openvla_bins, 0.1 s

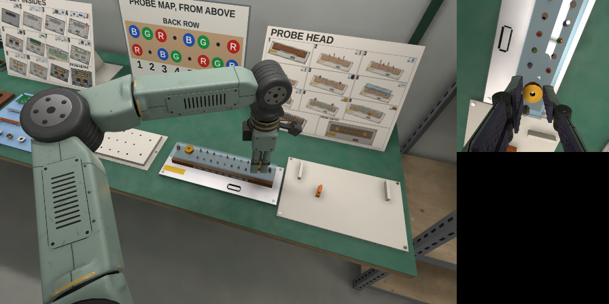R 80 27 682, 1 63 77, 1 -77 63, 25. Base. Camera 621, -1 -63 -77

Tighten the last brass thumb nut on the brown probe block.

128 128 128 128 155 161 37 128 128 128
